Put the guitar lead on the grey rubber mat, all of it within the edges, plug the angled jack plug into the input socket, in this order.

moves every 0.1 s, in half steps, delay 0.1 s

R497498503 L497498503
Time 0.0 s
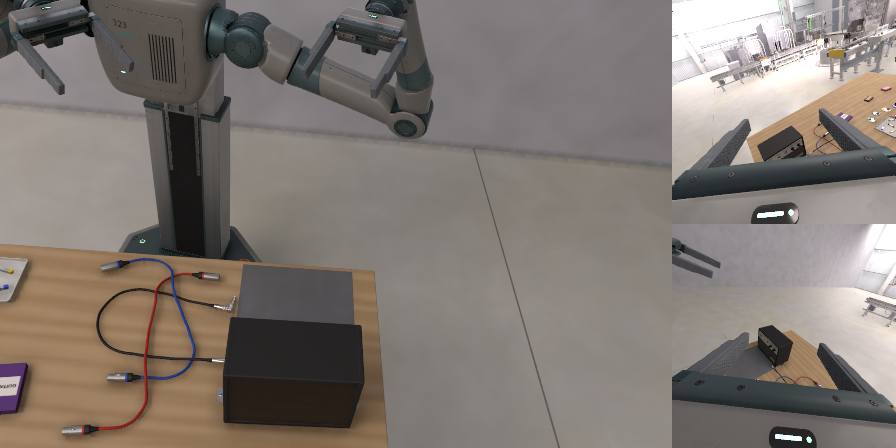C545 R415654489571529435433496425128e304686510 L523642488461529413410510543128e575701561

L494506501
L489522494
L478548485
L467578475
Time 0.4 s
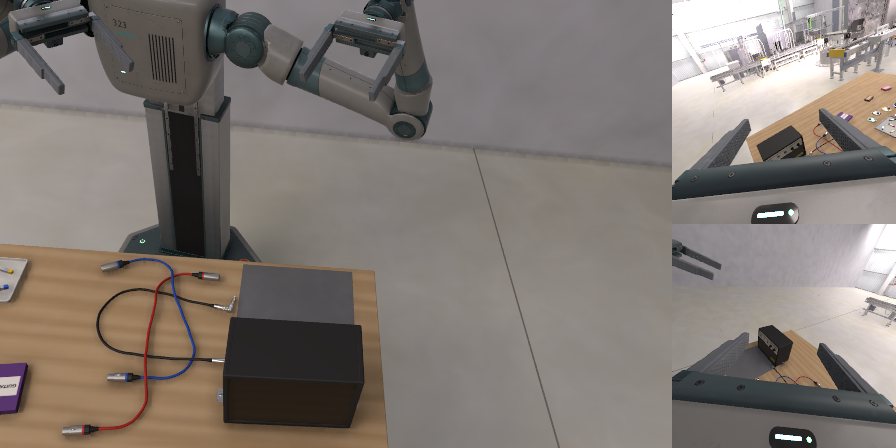C545 R414654489571529435433496425128e304686510 L521646487461529413410510543128e575705560

L458598468
L454608465500500500497
L452612466503500503500
L451614467510500509492
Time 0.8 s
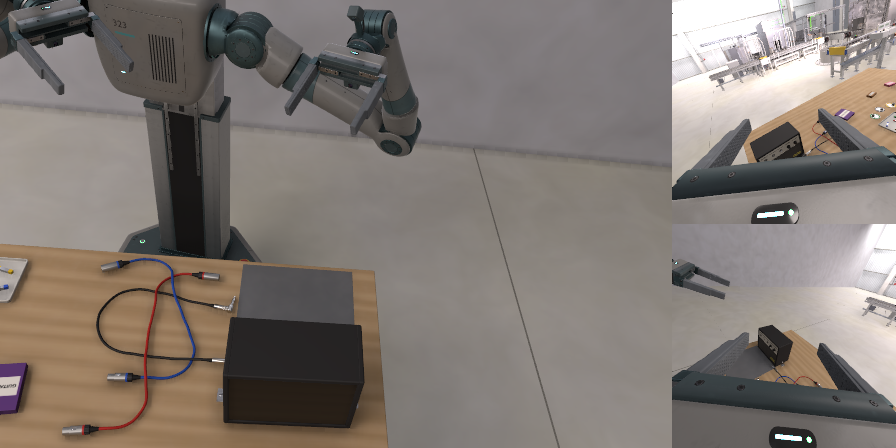C545 R414654489571529435433496425128e304686510 L515661481461529412410510543125e571716561

L451614467522500521500e471568519
L450616470537500534492
L450616472550498544500
L450616476558494549491
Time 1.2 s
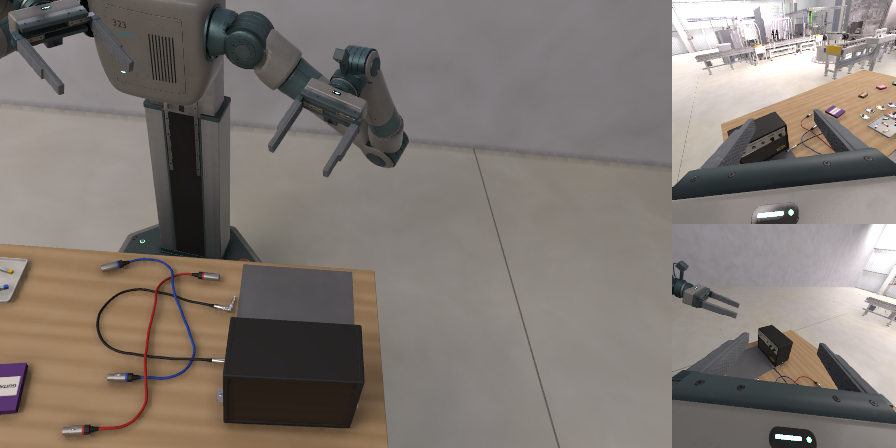C545 R414654489571529435433496425128e304686510 L507682475457536417410491543109e565729563

L453610477563492549500
L454608479565490548491
L454606481568486545500
L455606482569484542491
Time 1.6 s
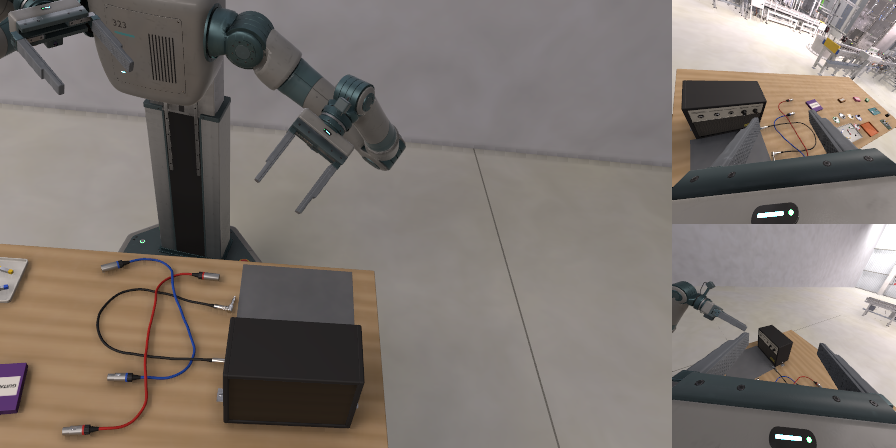C545 R414654489571529435433496425128e304686510 L498704470446552434419447524091e564732563

L456604484571482539500
L458602484573480536491
L458602484573478531500
L459604485574476529491
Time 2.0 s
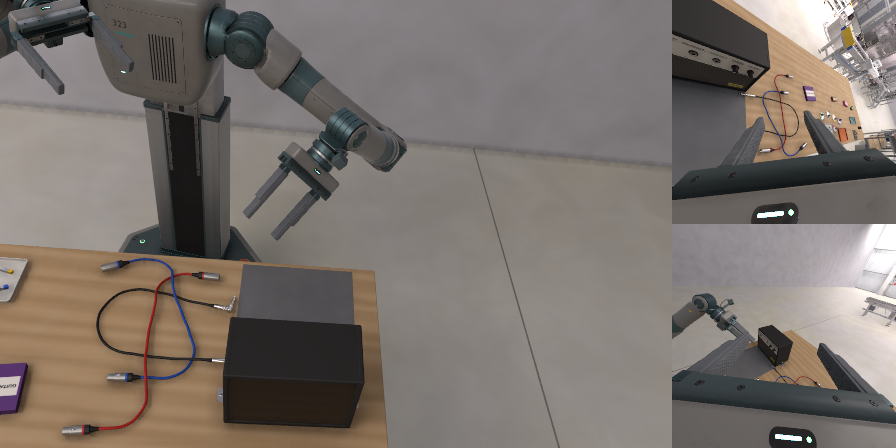C545 R414654489571529435433496426128e305686510 L491720467440563450431428492073e564730560

L458604488574474524500
L458602490574472520491
L459602492574470515500e466516436
L459602492575470513491
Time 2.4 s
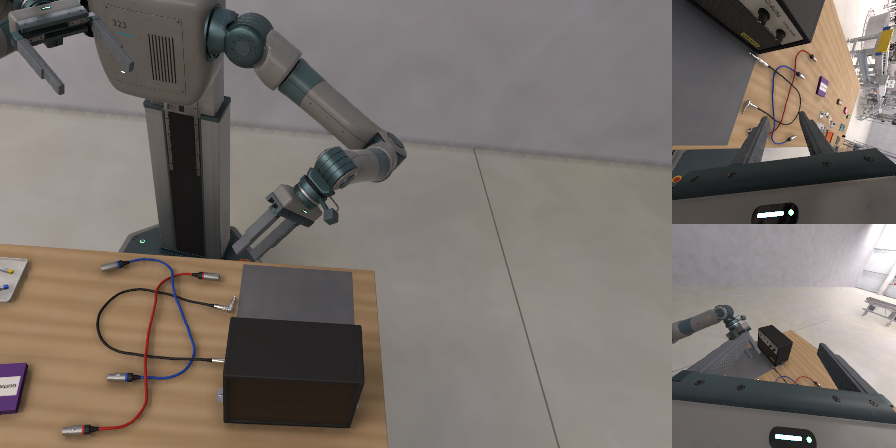C545 R414654489571529435433496426128e305686510 L484739464436572471446432450055e563728552

L458602494576468508500
L459602496576468504491
L461602500574468498500
L461600502573468497497
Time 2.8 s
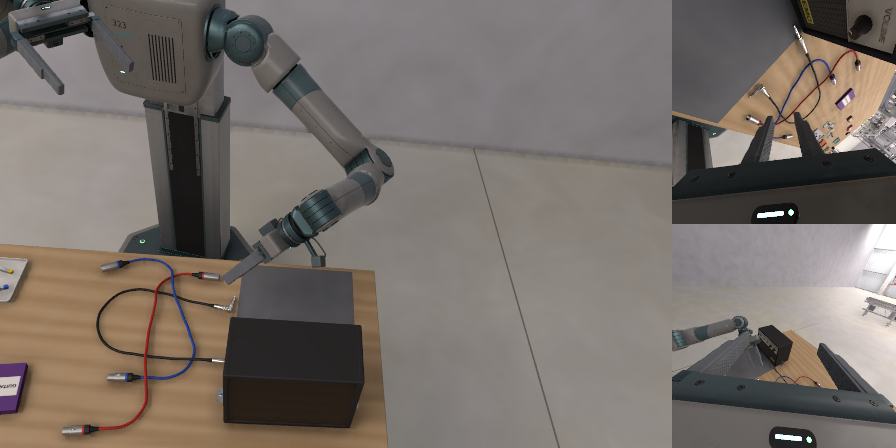C545 R414654489571529435433496426128e305686510 L477757462435576494463461416037e555733541

L467586504563472494500
L474566505550478494500
L485540505531486495500
R500498504
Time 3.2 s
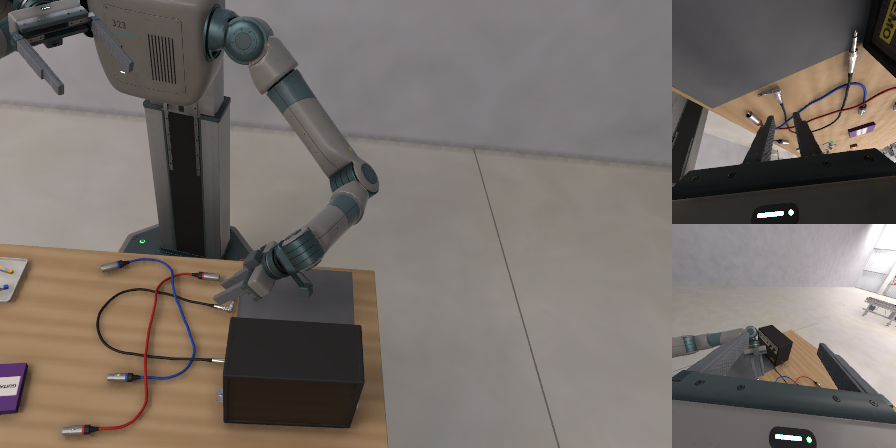C545 R414654489571529435433496426128e305686509 L472772463437576512476496403034e546738533

L496502502504498498500
hold
hold
L499498503
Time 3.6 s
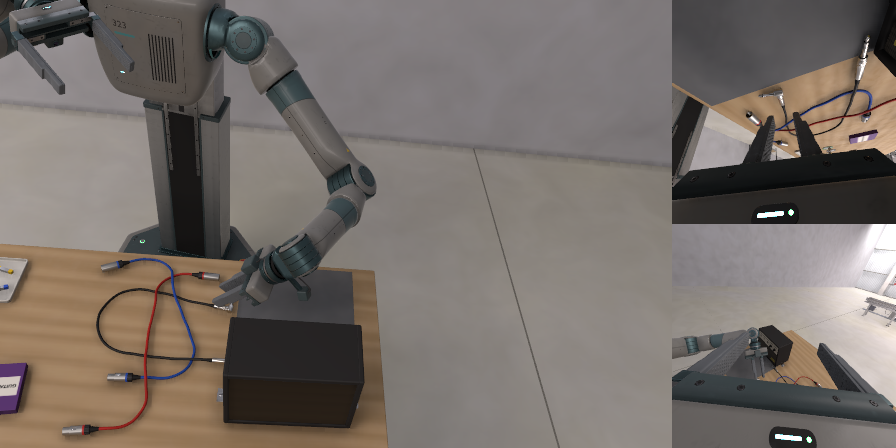C545 R415654489571529435433496425128e305685509 L471774463437577514478500402034e544739531

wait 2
L498496505
hold
R497498503
hold
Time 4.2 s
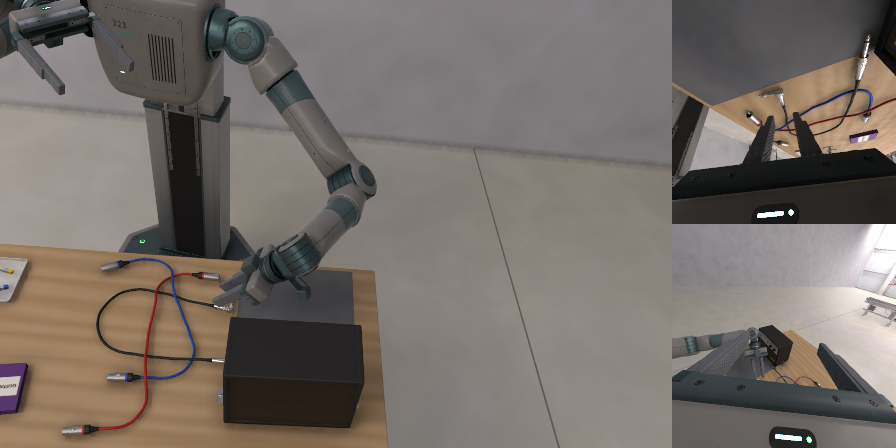C545 R415654489571529435433496425128e305686509 L471773463437577514478500402034e544739531

hold
R505512496499498503497
R515530485500496504488
R529558466500492511500
R540580452501490513492
